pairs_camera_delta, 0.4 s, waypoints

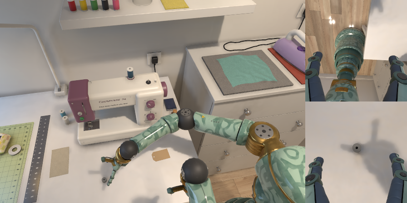R -180 286 888, -54 64 55, -18 -72 67, 83, tips 0 -50 96, 0 49 97. L 106 295 681, 0 68 73, -19 -72 67, 83, tips 0 50 96, 0 -49 97. Camera 922, 0 -68 -73

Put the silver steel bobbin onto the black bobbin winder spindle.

R: position x=-4 y=+7 z=+7 rotation rx=+0.0 ry=+0.0 rz=-0.1 grip=-22 thumb thumb_x=+0 thumb_y=+14 thumb_z=-1 index index_x=+0 index_y=-14 index_z=+0 | L: position x=+0 y=+1 z=+1
